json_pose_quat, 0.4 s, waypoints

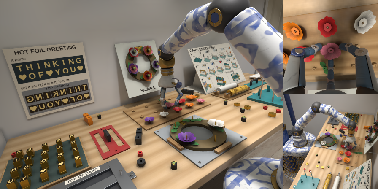R 588 -1 34, 0 -1 -100, 60 80 -1, 53, tips 0 -35 147, 30 17 147, -30 17 147. Base. Camera 6 460 344, 83 -45 -32, -50 -86 -9
{"arm": {"position": [0.588, -0.001, 0.034], "rotation": [0.000, -0.314, -0.949, 0.003], "gripper": 0.053, "thumb": [0.000, -0.035, 0.147], "index": [0.030, 0.017, 0.147], "middle": [-0.030, 0.017, 0.147]}, "base": [0.000, 0.000, 0.000]}

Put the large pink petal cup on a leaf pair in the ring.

{"arm": {"position": [0.586, -0.001, 0.050], "gripper": 0.037, "thumb": [0.000, -0.032, 0.146], "index": [0.026, 0.016, 0.146], "middle": [-0.027, 0.016, 0.146]}}
